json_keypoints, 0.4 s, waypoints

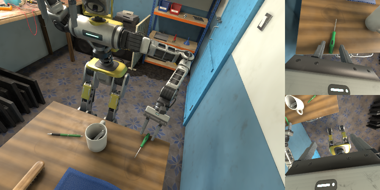R 341 16 391, 0 0 -100, 0 -100 0, 110. L 427 448 23, 68 -14 -72, -20 -98 0, 46. Camera 808 440 593, -73 -11 -67, -29 94 16
{"right": {"points": [341.3, 15.8, 511.2, 341.5, 81.0, 391.3, 341.2, -49.0, 391.2]}, "left": {"points": [345.4, 464.0, 109.4, 420.4, 415.3, 22.9, 433.5, 480.2, 23.0]}}

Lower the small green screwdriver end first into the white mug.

{"right": {"points": [341.3, 16.0, 511.4, 341.5, 81.2, 391.5, 341.2, -48.8, 391.3]}, "left": {"points": [346.6, 463.6, 104.8, 421.7, 415.0, 18.3, 434.8, 479.9, 18.5]}}
